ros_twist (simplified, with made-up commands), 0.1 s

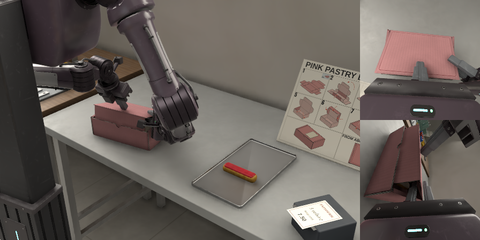R 407 -78 103, 60 77 -21, 31 2 95, 17. L 386 18 133, 49 -1 -87, -2 -100 0, 0. Base. Camera -761 -818 836, 77 41 -48, 46 -89 -2

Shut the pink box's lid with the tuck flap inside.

right_twist: {linear: {x: -0.074, y: -0.097, z: 0.028}, angular: {x: 0.00, y: 0.00, z: 0.00}}
right_gripper: {position: 0.017}
left_twist: {linear: {x: 0.000, y: 0.000, z: 0.000}, angular: {x: 0.00, y: 0.00, z: 0.00}}
left_gripper: {position: 0.002}
cmd_vel: {linear: {x: 0.000, y: 0.000}, angular: {z: 0.00}}
